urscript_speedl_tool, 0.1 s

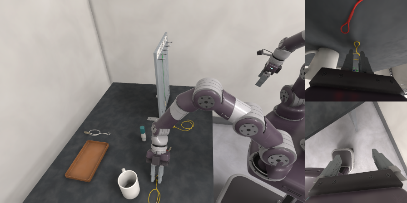R 568 600 926, -28 95 16, 53 1 85, 94. L -50 760 442, -15 82 -55, 96 -1 -28, 20. Base. Camera 789, -5 60 80, 100 9 0

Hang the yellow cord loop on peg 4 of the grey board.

speedl(in_tool([0.000, 0.000, 0.000, 0.00, 0.00, 0.00]), a=5) # right
rq_move(0) # right
speedl(in_tool([-0.001, -0.005, 0.015, -0.04, 0.00, -0.04]), a=5) # left
rq_move(200) # left
set_base([0.000, 0.000, 0.00])
